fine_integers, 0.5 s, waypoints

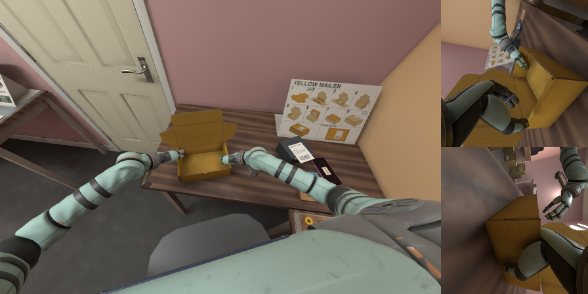R 445 -137 823, 61 3 -79, 9 99 11, 4, tips 12 23 103, 16 39 104, 4 40 105. L 457 82 911, 57 -10 -82, -7 98 -17, 32, tips 12 -17 104, 18 -62 105, 3 -62 105. Base. Head -14 52. Camera 85 -17 1454, 56 -15 -81, -24 -97 1
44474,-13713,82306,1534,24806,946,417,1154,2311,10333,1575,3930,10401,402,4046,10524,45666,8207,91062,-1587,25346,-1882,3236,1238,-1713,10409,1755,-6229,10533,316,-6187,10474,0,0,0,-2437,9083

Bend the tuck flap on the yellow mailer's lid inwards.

44560,-13740,81899,1501,24699,999,0,1304,4126,9740,1600,2836,9901,418,3329,10124,48434,9083,100505,-11068,25877,-2876,3364,1254,-1689,10399,1790,-6268,10558,319,-6207,10470,8,2,1,-2431,9081
